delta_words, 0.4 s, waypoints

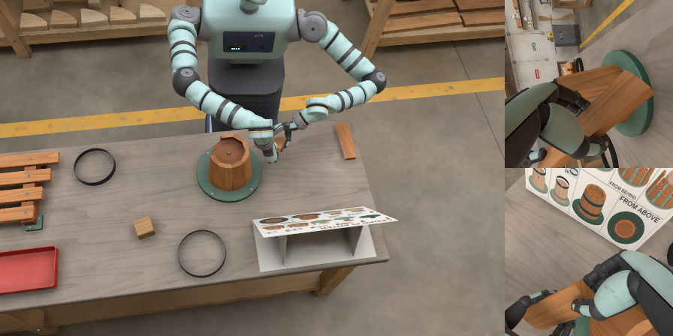R 137 1356 753, 23 75 62, 11 62 -78, 12, tips 13 25 105, 18 49 106, 3 50 106. L 149 1419 800, -23 71 -66, 96 5 -28, 30, tips 13 -18 104, 18 -60 105, 3 -60 104. Base. Camera 2381, 4 89 45, 100 -4 0

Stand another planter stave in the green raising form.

R close 12t502520494i499487495m501494497 L right 0 tipaway 0 open 4t500501500i500499500m500498500 B500500500
